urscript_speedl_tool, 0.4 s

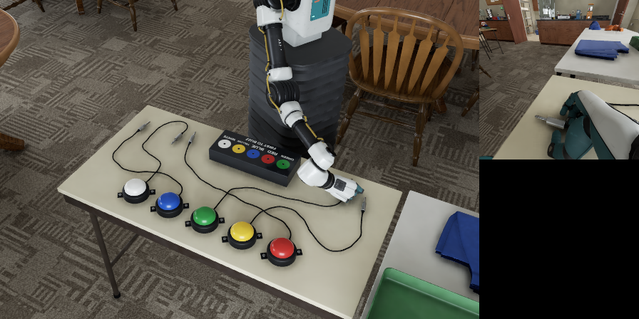R 384 1311 1245, 27 81 53, 89 0 -45, 18, tips 17 24 106, 17 70 108, 6 44 75, -10 40 66, -22 39 60. Base. Camera 1315, 0 68 73, 100 0 0

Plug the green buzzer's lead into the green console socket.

speedl(in_tool([-0.011, 0.000, 0.014, 0.00, 0.00, 0.00]), a=5)
rq_move(246)
set_thumb([0.001, 0.028, -0.008])
set_index([0.005, -0.027, -0.011])
set_middle([0.000, 0.000, -0.010])
set_ring([0.000, 0.000, -0.007])
set_little([0.003, 0.000, -0.006])
set_base([0.000, 0.000, 0.000])
